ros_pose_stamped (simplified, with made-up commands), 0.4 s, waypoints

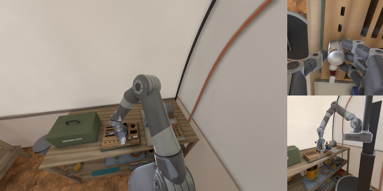R 472 200 108, 3 -5 -100, 100 -3 3, 35, tips 0 -28 175, 30 22 177, 0 30 179, -30 22 177. Base. Camera 22 132 960, 74 -21 -64, -27 -96 0
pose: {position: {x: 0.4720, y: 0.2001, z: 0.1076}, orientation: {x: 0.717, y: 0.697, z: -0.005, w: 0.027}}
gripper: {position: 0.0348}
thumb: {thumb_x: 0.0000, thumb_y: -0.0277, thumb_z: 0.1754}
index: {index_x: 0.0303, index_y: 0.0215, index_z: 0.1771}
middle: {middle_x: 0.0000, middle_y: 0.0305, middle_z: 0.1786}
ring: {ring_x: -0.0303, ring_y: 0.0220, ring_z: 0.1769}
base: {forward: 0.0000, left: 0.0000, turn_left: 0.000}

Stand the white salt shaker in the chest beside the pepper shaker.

pose: {position: {x: 0.4720, y: 0.1998, z: 0.0874}, orientation: {x: 0.716, y: 0.698, z: 0.008, w: 0.013}}
gripper: {position: 0.0204}
thumb: {thumb_x: 0.0000, thumb_y: -0.0211, thumb_z: 0.1734}
index: {index_x: 0.0303, index_y: 0.0223, index_z: 0.1772}
middle: {middle_x: 0.0000, middle_y: 0.0196, middle_z: 0.1758}
ring: {ring_x: -0.0303, ring_y: 0.0227, ring_z: 0.1770}
base: {forward: 0.0000, left: 0.0000, turn_left: 0.001}
